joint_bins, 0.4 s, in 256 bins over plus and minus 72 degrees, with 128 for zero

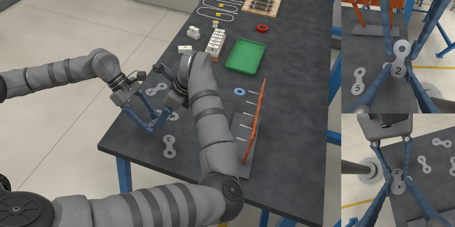R joints 65 42 -57 89 -130 112 -86, 580 -198 950, 0 34 -94, 100 1 0, 40. L joints 58 8 -60 72 -122 78 -64, 580 -158 902, -1 -71 -71, -100 1 -1, 38. Camera -29 -503 1672, 63 29 -72, 46 -88 5

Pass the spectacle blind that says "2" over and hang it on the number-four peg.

128 128 128 128 128 128 128 53 128 128 128 128 128 128 128 132
